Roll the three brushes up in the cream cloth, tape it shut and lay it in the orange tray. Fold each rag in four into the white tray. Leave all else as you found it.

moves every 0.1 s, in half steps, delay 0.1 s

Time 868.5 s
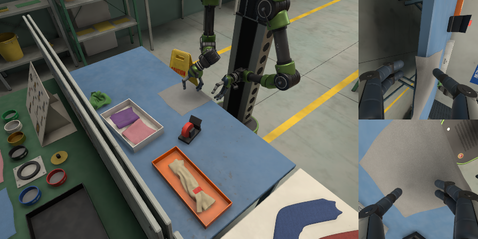C546 R515715531477597495596524516066t500458645i512541647m488541647e548695616 L554731530431550448460413470059t500539645i512462647m488463647e643682500

R507492564490478530500
R508494566490478530500t500501500m500499500 L499498503
R511498566490480530500
R511500566490480530500t500503500i500498500m500498500 L498500501
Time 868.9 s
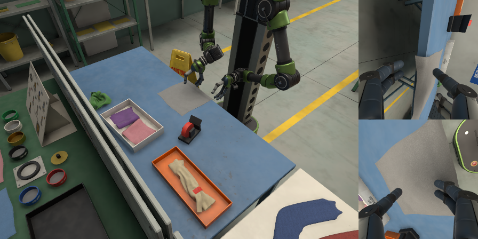C546 R516714541461591486587541527065t500458645i512540647m488541647e548696634 L554731531431550448460413470059t500539645i512462647m488463647e643682501

R511502566490480530500t500501500i500499500m500499500 L498500501
R511504566489478531500t500502500i500498500m500498500 L497500502
R511506566488478529500t500499500i500499500m500499500 L497500502500502500500
R513512565488480529500t500501500
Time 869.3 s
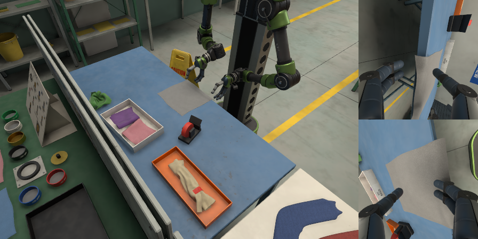C546 R517713551450583476576556533062t500460645i512539647m488540647e545694653 L553731531431550448460413470059t500539645i512462647m488463647e643682501

R512520564486482530500t500500501
R512530561485482528500t500501500 L497498499
R511538559485484528500
R509546556484484527500i500499500m500499500 L496500500
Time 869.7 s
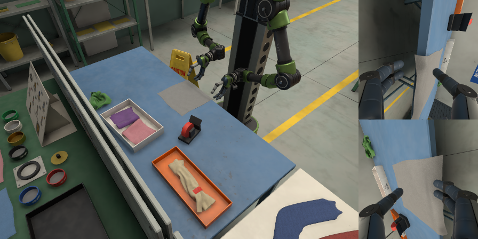C546 R519717563439569462559572535061t500460646i512539647m488539647e535687669 L553731531431550448460413470059t500539645i512462647m488463647e644682501

R508552550484486527500 L496500500
R504556540486490523500 L494500502
R502554529488492519500 L494500499
R501546521490496514500 L496500500
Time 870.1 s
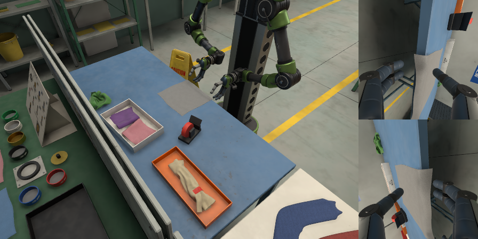C546 R520725571433555451545583532060t500461645i512538647m488538647e523682673 L552731531431550448460413470059t500539645i512462647m488463647e645682502

R500534514494496509500
R500522507496498505500 L498498501
hold
hold
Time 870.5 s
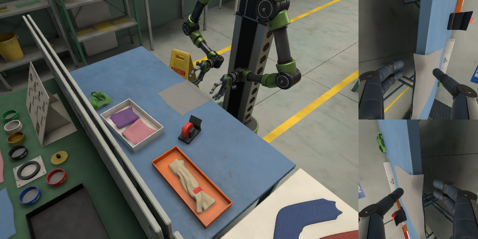C546 R520731573431549447539587530060t500461645i512538647m488538647e519682671 L551731531431550448460413470059t500539645i512462647m488463647e645682503

hold
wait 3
R498502501 L500502500
hold
hold
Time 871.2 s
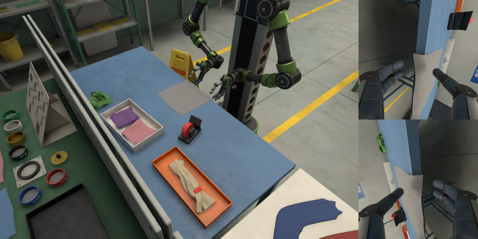C546 R520731573431549447539587530060t500461645i512538647m488538647e520683670 L551731531431550448460413470059t500539645i512462647m488463647e645682503

hold
R499502498 L499502498
R495504496 L495504496
R492508491502502499500 L490508492
R488512489 L486514490
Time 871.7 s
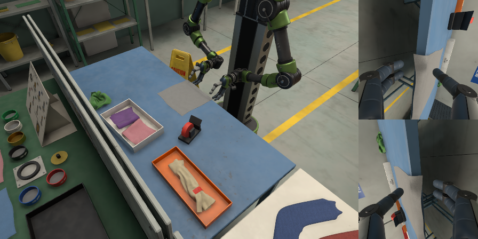C546 R519732572431549447539587530060t500461645i512538647m488538647e520683671 L551732530431550448460413470059t500539645i512462647m488463647e646682504

R483514485 L483516485
R478514483 L478516481
R474510481 L473510479
R474506481t500501500i500499500m500499500 L470506479
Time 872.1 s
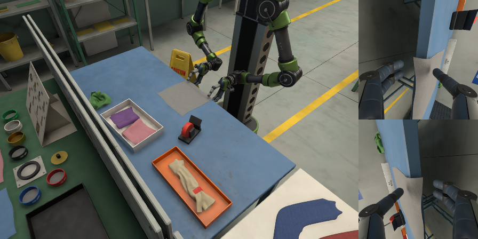C546 R516734570430550448540587530060t500461645i512538647m488538647e526684673 L548734528431550448460413470059t500539645i512462647m488463647e650683510

R475502483 L473500479
R479498485t500503500i500497500m500497500 L477498482
Rt500505499i500496499m500496499 L486496490t500495500i500504500m500504500
R495494496t500503500i500497500m500497500 L495494496t500497500i500503500m500503500
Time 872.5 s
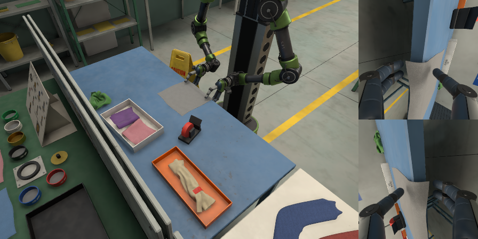C546 R512735567430550448540587530057t500463645i512537647m488537647e534684675 L543735524431550448460413470059t500539645i512462647m488463647e655684518

R504494502t500503500i500498500m500498500 L504494502t500495500i500505500m500505500
R509494506t500508499i500494499m500494499 L509494506t500495499i500504499m500504499
R511494507t500504500i500495500m500495500 L510496508t500497500i500503500m500503500
R510494508t500504500i500495500m500495500 L510494508t500497500i500502500m500502500
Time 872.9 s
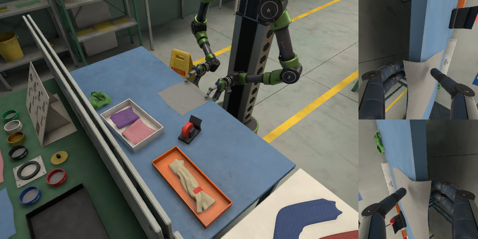C546 R512734567430550448540587530047t500469645i512532646m488532646e535684675 L543734524430550448460413470049t500533645i512467646m488467646e655684518

R509494506t500502501i500496501m500496501 L509494506498498501500t500493499i500506500m500506500
R509494506t500502500i500499500m500499500 L509494506t500495500i500505500m500505500
R508494505t500508498i500494499m500495499 L508494505t500496500i500505500m500505500
R505496504t500505500i500495500m500495500 L505494504t500496501i500505500m500505500
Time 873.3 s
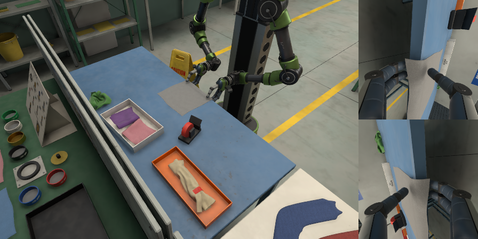C546 R513733568431550448540587530040t500471645i512528647m488529647e532684675 L544733525431550448460413470040t500528645i512471646m488471646e654683515

R505496504 L505496504i500505500m500505500
R504496502t500502502i500496501m500496501 L504496502t500496500i500505500m500505500
R504496502t500503501i500495500m500496500 L504496502t500495500i500505500m500504500
R502496503t500504500i500495500m500495500 L504494502t500495500i500504500m500504500
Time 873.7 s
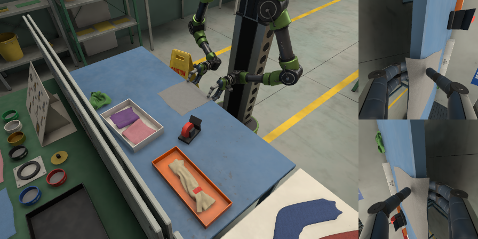C546 R514732568431550448540587530030t500477646i512523647m488523647e530684675 L545732526431549448460413470029t500524646i512477646m488477646e653683514

R502496503t500506500i500494500m500495500 Lt500495500i500504500m500504500
R504494502t500506500i500495500m500495500 L504496502t500495500i500504500m500504500
R504494502t500505500i500495500m500495500 L504496502t500495500i500504500m500504500
R504494502t500506500i500494500m500495500 L505494504t500495500i500504500m500504500
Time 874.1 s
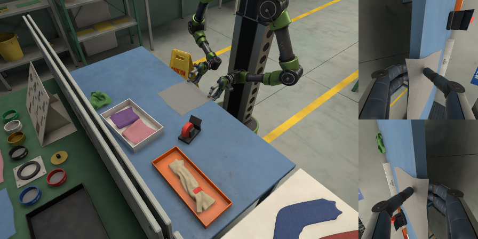C546 R515732569431550448540587530017t500483646i512517647m488518647e529683675 L546732526431549447460413470019t500518646i512482646m488482646e653683513

R504496502i500495500m500495500 Lt500495500i500505500m500504500
R504496502t500505500i500495500m500495500 L502494503t500495500m500504500
R504496502t500506500i500494500m500495500 L504496502t500495500i500505500m500504500
R504496502i500494500m500495500 L504496502t500495500i500505500m500504500
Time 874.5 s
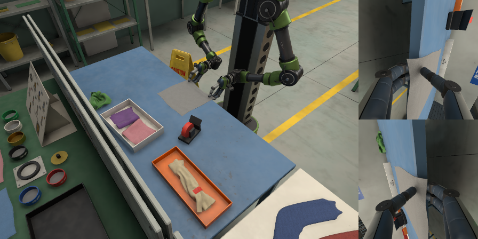C546 R515731569431550448540587530008t500488646i512512647m488513647e528683674 L546731526431549448461413470010t500512646i512486646m488485646e652683511

Rt500506500i500494500m500495500 Lt500495500i500505500m500505500
Rt500506500i500494500m500495500 Lt500495500i500505500m500505500
Rt500506500i500494500m500494500 Lt500495500i500505500m500505500
Rt500502499i500493499m500493499 Lt500493499i500506499m500505500
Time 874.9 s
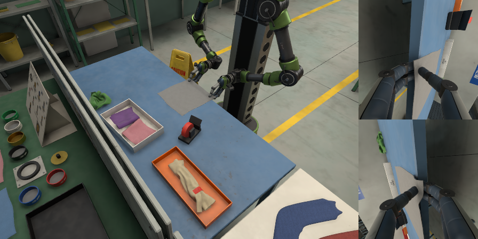C546 R516731569430550448540587530000t500492647i512507648m488510647e527683674 L547730527431549448461413470001t500508646i512490647m488490647e652683511

Rm500491498 Lt500498499i500507499m500505500
R501498502t500508496i500494497m500494497 L500500500i500508498m500506499
Rt500516493i500490495m500490495 Li500504498m500507499
Rt500522490i500485493m500486493 Lt500494498i500505498m500503499
R500500500t500523488i500483491m500484492 Lt500487494i500509496m500508496
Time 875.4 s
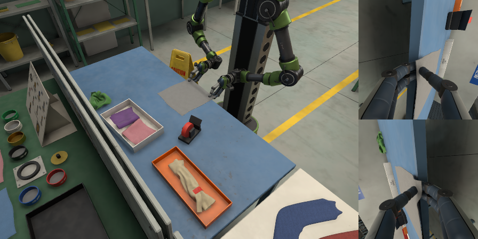C546 R516730570431550448540587530000t500491647i512505648m488508648e527683674 L547730527431549448461413470000t500510647i512493648m488494648e652683511

Lt500481491i500514494m500512494
Ri500484492m500483492 Lt500478488i500516492m500515492
Rt500522489 Lt500479489m500514493
hold
hold
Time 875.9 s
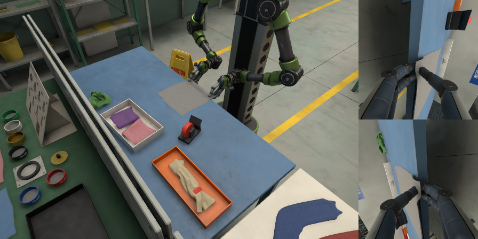C546 R516730569431550448540587530000t500493647i512504647m488508648e527683674 L547730527431549448461413470000t500509646i512493647m488494647e652683511

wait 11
R498496501502500499500 L500498500502500496500
R497490499504500495500 L499492498504500495500i500515493
R493482497506500491500 L495484496508500490500
R490472495509502487500t500520489m500484492 L490474492510498486500
R484464489513502483500t500516492i500487494m500487494 L486468490513498480500
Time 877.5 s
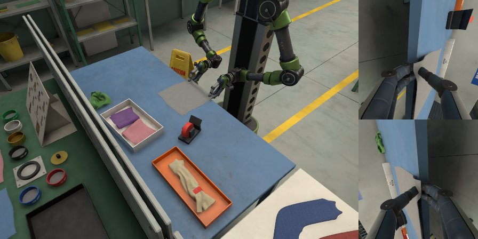C546 R515729569432553449542585532000t500494647i512505648m488508648e528682676 L546729527432552449459415469000t500507646i512494647m488493647e654682511

R480462487517502478500t500515493i500488495 L481462486517498478500t500484492i500512495m500514494
R476462484517502475500t500516492i500488494 L478462483520498476500t500483491i500513494
R472462482517500475500t500517492i500487494m500486494 L474462481520500476500t500482491m500515493
R470462479517500475500t500518491i500486493 L470462479519500474500i500514494m500516493
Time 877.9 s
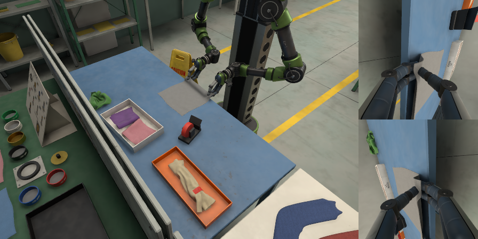C546 R512724567438565456552576538000t500493647i512504648m488508648e536681680 L543724525440565453448424460000t500507646i512494647m488493647e660681518

R467464478519500474500t500519490m500485493 L467464478519500474500
R466466476518502472500i500485493m500484493 L466464476520498476500i500514493
R462466474518500472500t500520489m500483492 L465466475520500476500t500482490
R462470474519500474500t500521489i500484492 L464470473520500476500
